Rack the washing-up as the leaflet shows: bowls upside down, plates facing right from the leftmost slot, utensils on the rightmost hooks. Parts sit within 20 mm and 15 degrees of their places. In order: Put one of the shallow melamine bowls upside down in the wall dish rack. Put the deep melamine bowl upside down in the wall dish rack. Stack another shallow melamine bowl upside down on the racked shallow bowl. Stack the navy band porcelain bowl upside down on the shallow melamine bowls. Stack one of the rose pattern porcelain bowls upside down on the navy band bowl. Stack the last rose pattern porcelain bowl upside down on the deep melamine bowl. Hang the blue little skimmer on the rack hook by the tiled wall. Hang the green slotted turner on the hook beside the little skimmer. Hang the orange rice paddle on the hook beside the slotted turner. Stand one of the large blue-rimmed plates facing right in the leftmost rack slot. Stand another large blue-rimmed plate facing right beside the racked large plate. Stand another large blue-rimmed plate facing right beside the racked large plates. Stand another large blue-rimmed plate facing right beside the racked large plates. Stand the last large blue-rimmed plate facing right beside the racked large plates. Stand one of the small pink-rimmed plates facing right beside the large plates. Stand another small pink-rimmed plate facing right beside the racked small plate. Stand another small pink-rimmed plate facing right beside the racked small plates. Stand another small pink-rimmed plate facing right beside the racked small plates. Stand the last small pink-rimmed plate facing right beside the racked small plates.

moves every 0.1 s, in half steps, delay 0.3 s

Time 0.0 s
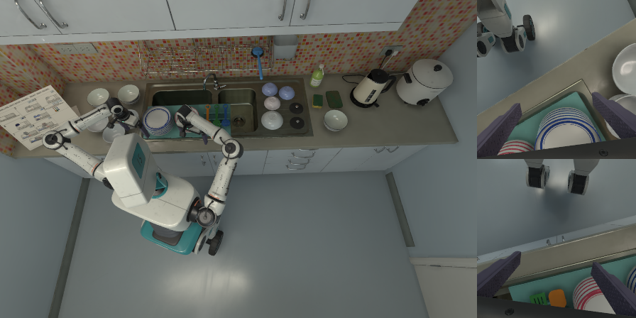C568 R437798406500600500407500537128e494732357 L351798417500600500407500537128e291733371

hold
R500498500
R500490500e500490500 L500502500e498496500
R500482500e500482500 Le498488502
R500476500e500474500 Le498484502
R500470500e500470500 Le496482503
R500466500e500466500 Le496478503
R500466500e500464500 Le499476504
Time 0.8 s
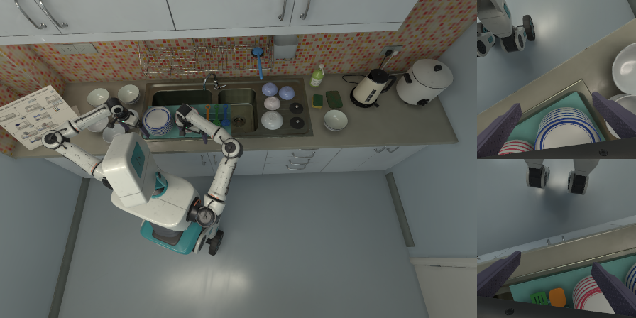C568 R437796406500600500407500537128e494730357 L351798417500600500407500537128e291732371

R500466500e500464500 Le499476504
R500468500e500468500 L500500500e498476502
R500474500e500474500 Le498480502
R500482500e500482500 L500498500e498488502
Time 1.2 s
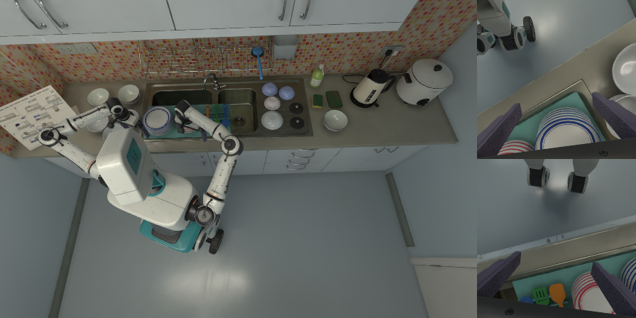C568 R437788406500600500407500537128e494722357 L351798417500600500407500537128e291727372

R500490500e500490500 Le498494500
hold
hold
hold
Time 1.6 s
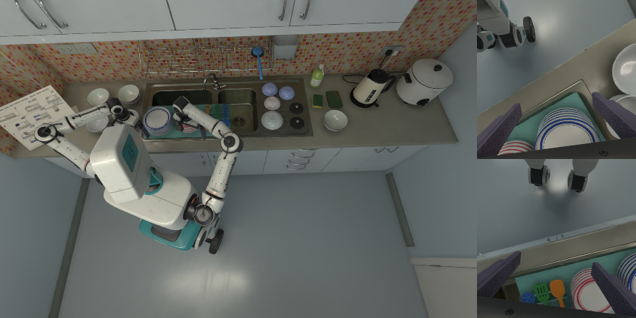C568 R437782406500600500407500537128e494716357 L350798417500600500407500537128e290722373

R498498498500502502500
R491500497499504506500
R481504495498508511500
R468506493497514517500
R458504489494520523500
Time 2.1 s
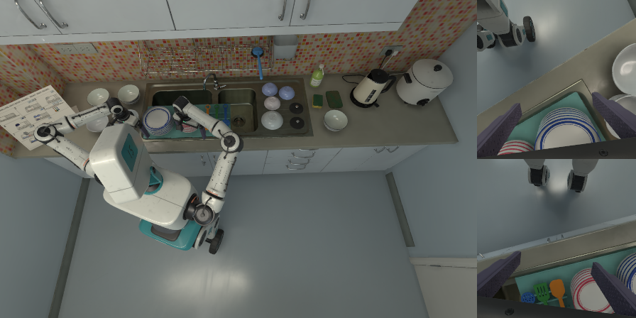C568 R436782406499600500407499537128e494716357 L351798417500600500407500537128e290722373

R449502484491526528500e518514497
R440496482490530534500e522516496
R432488481484536539500e526526496
R428480480479542544500e528532495
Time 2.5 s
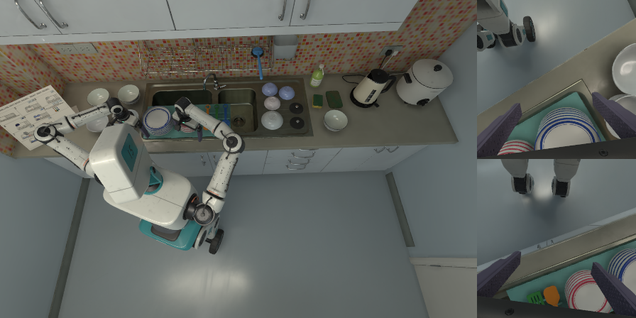C568 R430783404487599498412489547128e497719357 L351798417500600500407500537128e290722373

R424468483472548547500e533532490
R424454483464550553500
R427440486457554554500
R436424493449556557500
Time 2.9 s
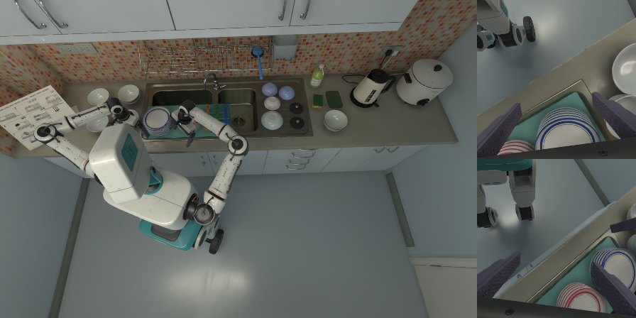C568 R415780400458590495435474571128e502724356 L350798417500600500407500537128e290722373

R447412501441558559500
R463402510432558562500
R481394521422554564500
R504392534416552567500
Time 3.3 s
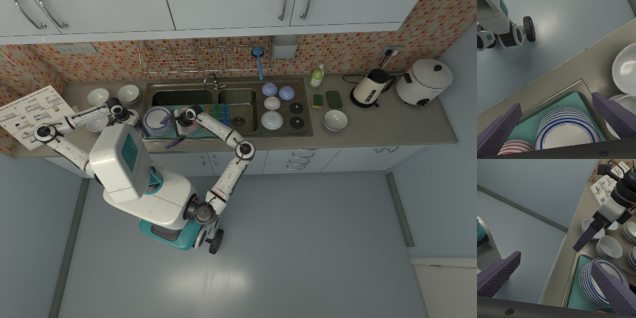C568 R399767397423563494480485597128e509732354 L351798417500600500407500537128e290722373

R524396545410550568500
R546406555405544571500e534558464
R567420561403540573500e530560462
R586440566403536575500
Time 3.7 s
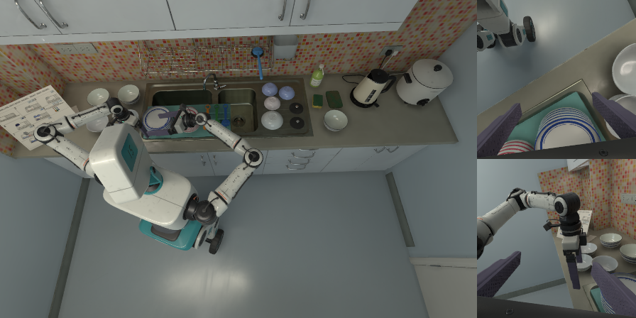C568 R395744402402520509517543589128e518742348 L351798417500600500407500537128e290722373

R601460568404532577500
R609484567404530579500
R614508562408528581500
R616530551412526580500e520544452
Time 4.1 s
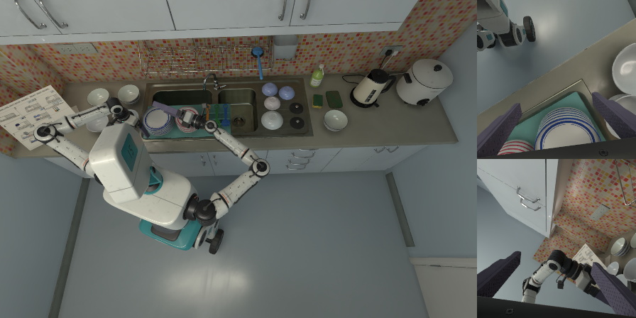C568 R409726415410484540496595530128e525753340 L351798417500600500407500537128e290722373

R617550541416526579500e520532452
R611564530422528576500e518528452
R602578517427528573500e515524455
R594588504433528570500e515520455
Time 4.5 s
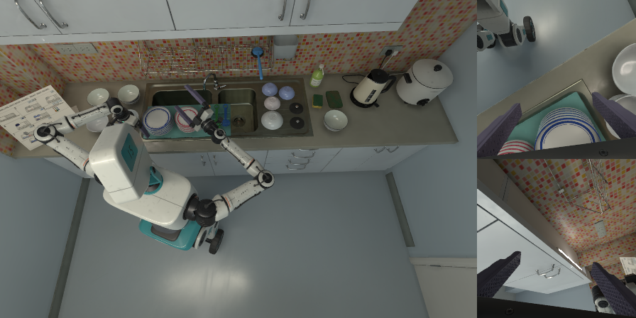C568 R434728428435477573440574470128e531762329 L351798417500600500407500537128e290722373

R584592492440528565500e511516458
R574590481445528558500
R564588473450528551500
R555584468455528546500e508508466
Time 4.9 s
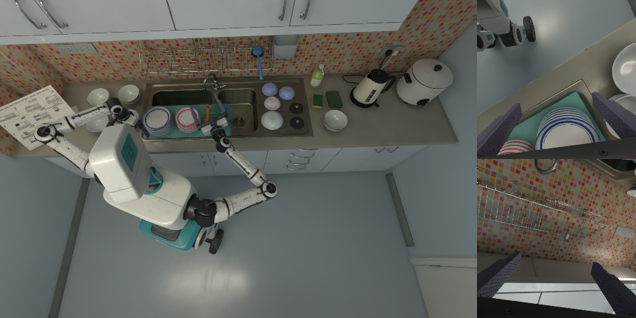C568 R458745432462496592408506462128e534767318 L351798417500600500407500537128e290722373

R545576466460526541500e507500472
R537564465465524534500
R531556466470520527500
R523548470477516522500
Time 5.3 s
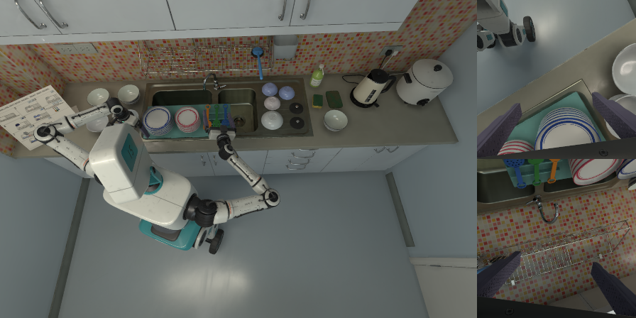C568 R472764426480521596410457490128e536770309 L351798417500600500407500537128e290722373

R518536475482514515500
R511524482488510510500
R507512491493506505500
R504506497496502503500
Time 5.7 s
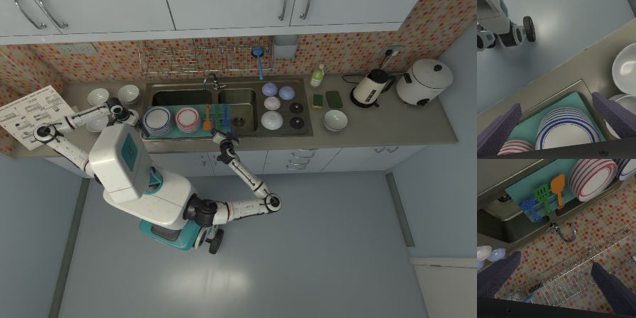C568 R480777419488538591423438516128e537770304 L351798417500600500407500537128e290722373

hold
hold
B499500501
B493500509
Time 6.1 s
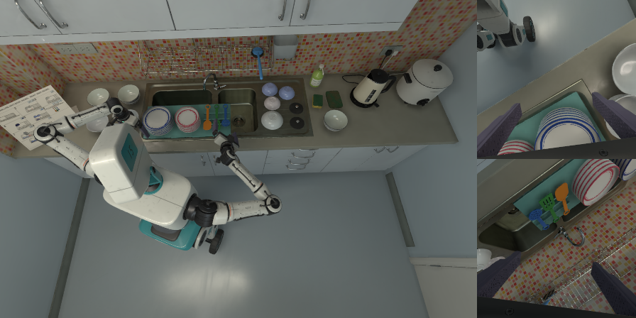C568 R481781416490544589428435524128e538771303 L351798417500600500407500537128e290722373

B480500525
B467499542
R493494495 L495498495 B457498555
B453497560
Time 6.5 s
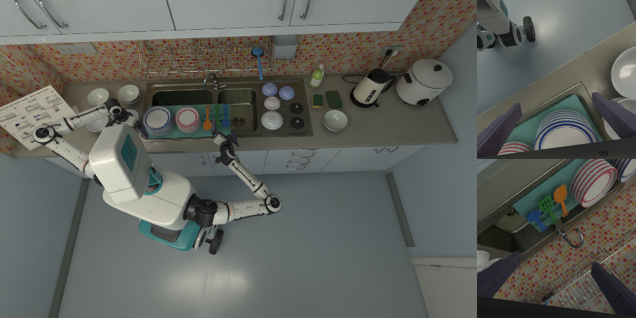C568 R478781416488544589427435523128e537770303 L348798414500600499406500535128e289722371

L500500498 B455497556
B464498546
R502502502 L502500502 B476499531
B491500514
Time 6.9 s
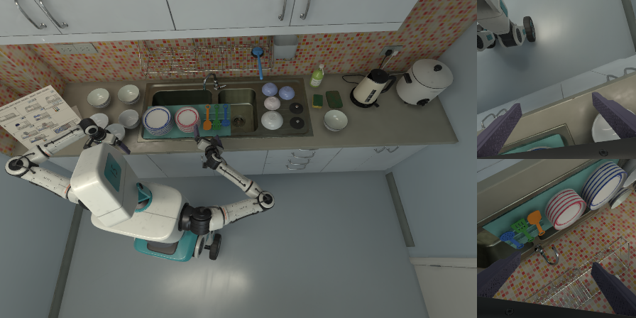C568 R455781409475544586425435511128e530771307 L326798388501600500402501521128e274722335

R505504503 L503502506 B501500508
B506500516
B507500529
R496498499 L498500498 B509501542
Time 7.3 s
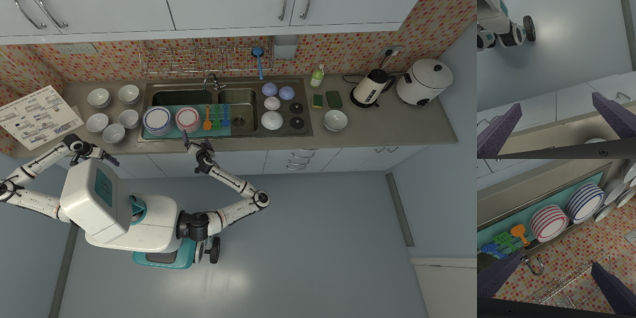C568 R440780403467544584424435504128e525771309 L314798368501600500401501510128e268723310

L498500498 B510501553
B512501561
R498500500 L500500498 B513501567
B514501571
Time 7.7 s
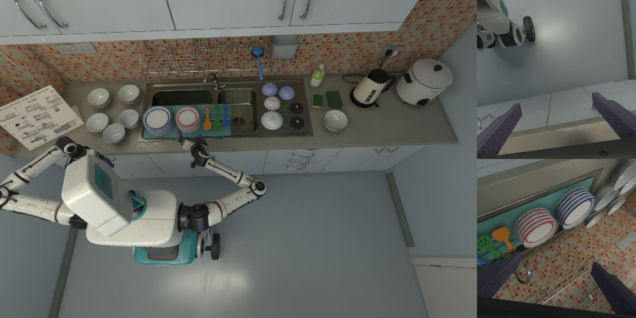C568 R426780410458544579424435496128e521771322 L305798363500600500400500500128e265722302

B515501573
B515501574
B514501572
B513501567
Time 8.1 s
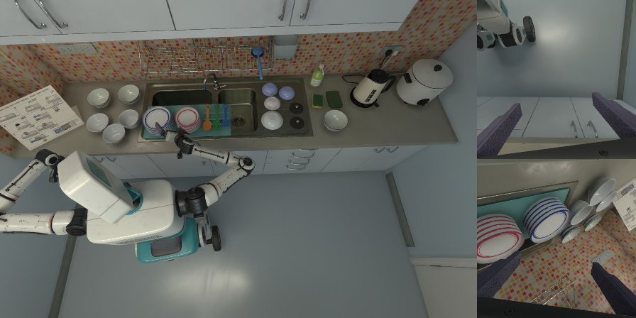C568 R400781418444544570426435482128e508771352 L289798350500600500402500482128e262723280

B512500560
B511500552
R502500502 B509500542
B506501531
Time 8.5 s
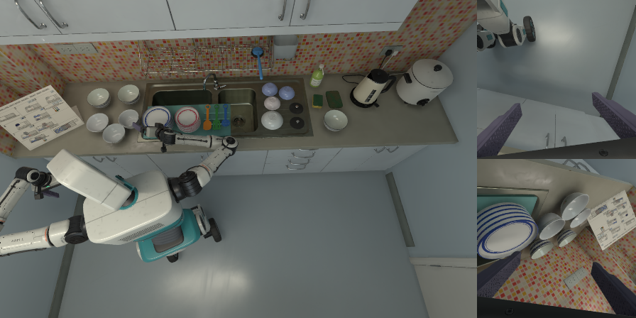C568 R364781421429544555433435464128e488771381 L274798328501600500409501458128e263723256

L500500500 B503500519
hold
R504500501 L500498502
L500500502
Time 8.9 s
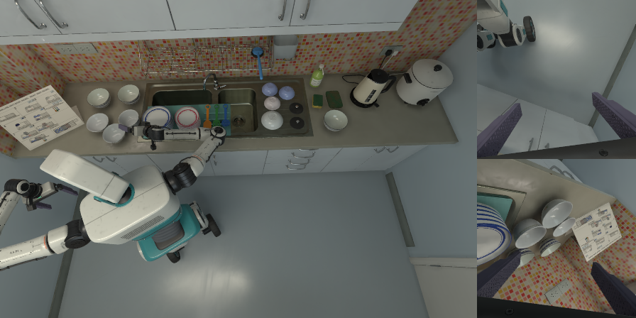C568 R347781420423544546437435457128e472771396 L268798316500600500415501448128e267723242

hold
L500500500
hold
hold
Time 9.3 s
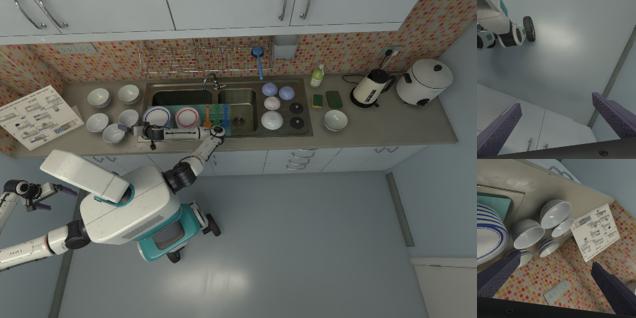C568 R347781420422544545438435456128e472771397 L268798316500600500415500447128e267722241

hold
B503500496
B512500485
B523499470
L499502506 B534499457
R501502504 B543498446
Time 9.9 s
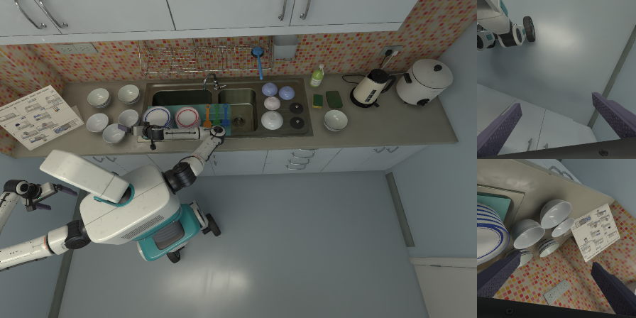C568 R347780420423544546438435457128e472771397 L268798316500600500415500448128e267722242

R502502502 B550497437
B554497431
B555497429
L500500502 B554496431
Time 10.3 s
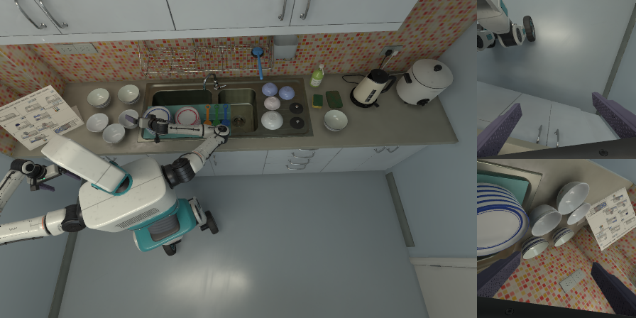C568 R358780437429544555433435465128e478770399 L266798345500600500409500459128e255721271

B551496435
B545497442
B537498452
L499498496 B527499464
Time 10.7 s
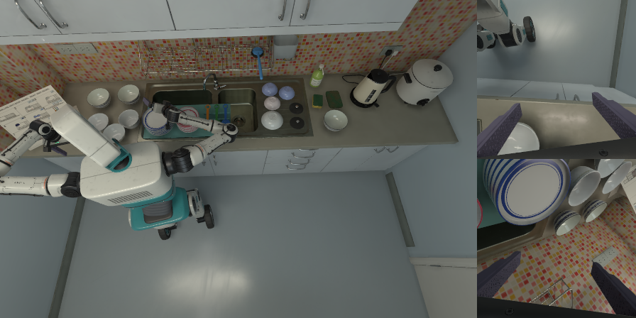C568 R380781464443544569427435480128e489770400 L270798394500600500402500479128e244721324

R500498498 B517500478
L499500496
R496498499 L497500496
hold
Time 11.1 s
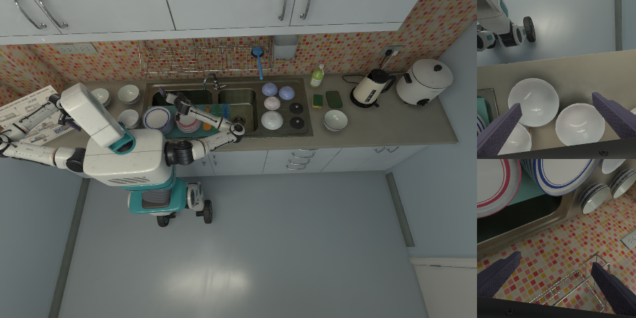C568 R399781480454544577424435492128e497770400 L280798427500600499400500495128e243721362

R500498500
hold
hold
hold
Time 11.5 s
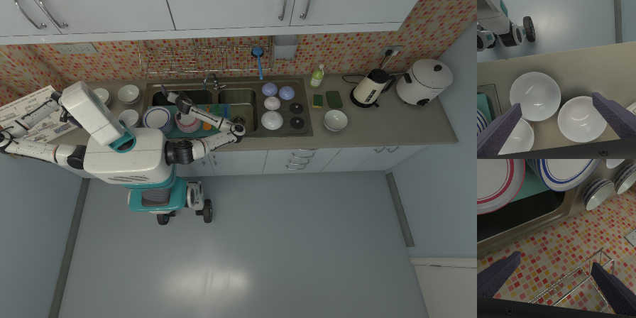C568 R400781481455544578424435493128e498771400 L280798429500600500400500496128e243722364

L498500500502504500500
L494500501506512501460
L488500500510520500460
L482500501514528502460
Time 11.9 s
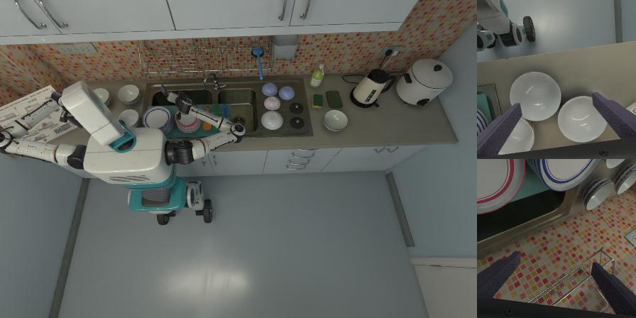C568 R400781481455544578424435493128e498771400 L280798429500600500400500496128e243722364

L478502502519536503500
L478502502521540503460
L478500502521542503460e515646469
L478500502521542503460
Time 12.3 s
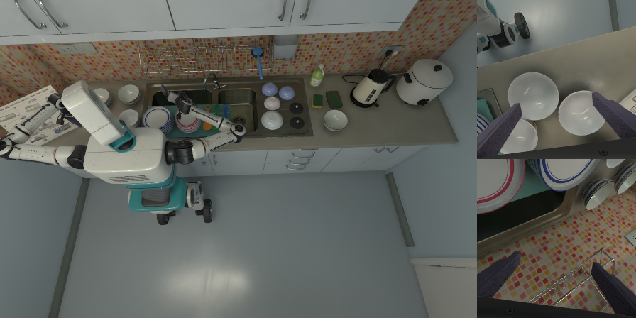C568 R400781481455544578424435493128e498771400 L278798430501600508401500511120e241733359

L478502500521540503477e526582465
L478500500521540503500e523556457
L478500500521542504500e523544459
L478500500521542504500
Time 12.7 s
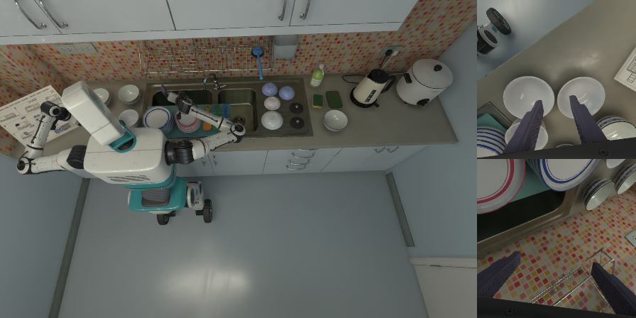C568 R400781481455544578424435493128e498771400 L273798430505597524409495542039e243765352

L478500500521542503500
L480498499523542502500
L482498499523542502500
L482500499521540503500
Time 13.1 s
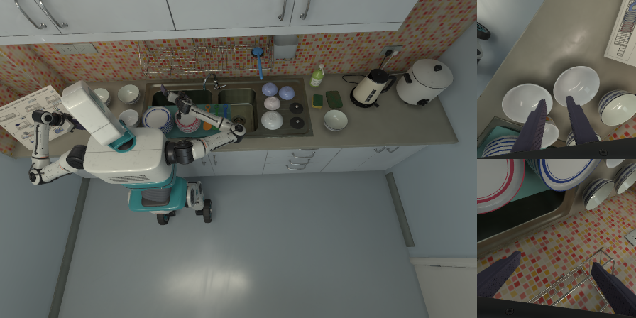C568 R400780481455544578424435493128e498771400 L268798430513592537427484566036e249777343

L482502499521540503500
L484506499521538503500
L488520502516530501500
L492536503511522502500
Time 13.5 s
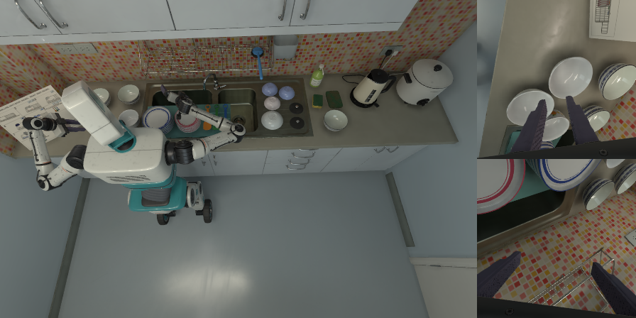C568 R400781481455544578424435493128e498771400 L264797430526585546451470582036e255784339

L499548504507514503500
L503552506
L501542506
L500528502500500500500
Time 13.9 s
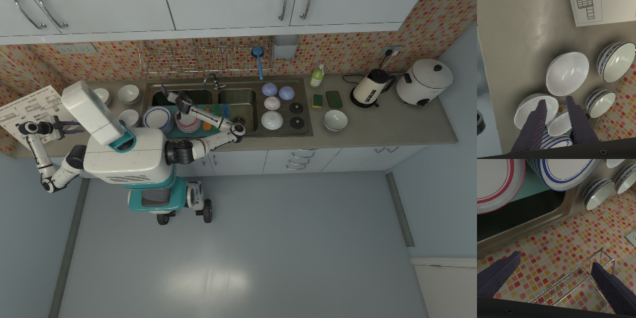C568 R400781481455544578424435493128e498771400 L261802430537579549472459587036e258788337

L502512502
hold
L500500500
hold
